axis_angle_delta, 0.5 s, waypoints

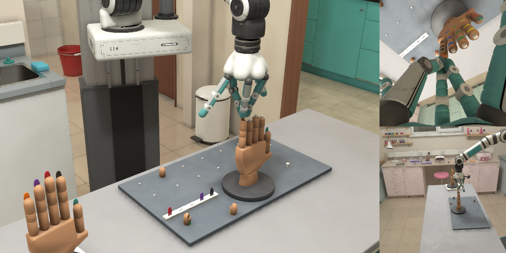R 649 182 249, 0 0 -100, 94 34 0, 0, tips 0 -6 147, 106 -34 135, 6 5 151, -6 5 151, -103 -33 138. Base. Camera 1578 -270 685, -86 29 -43, 32 95 1

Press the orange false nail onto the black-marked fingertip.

position: -0.2 -0.1 -2.0; rotation: 0.36 -0.92 -0.17 0.8; thumb: 0.0 0.6 -0.3; index: -0.2 0.1 0.2; middle: -0.8 -0.7 -0.5; ring: 0.8 -0.6 -0.4; little: -0.5 -0.2 -0.5
base: 0.0 0.0 0.0
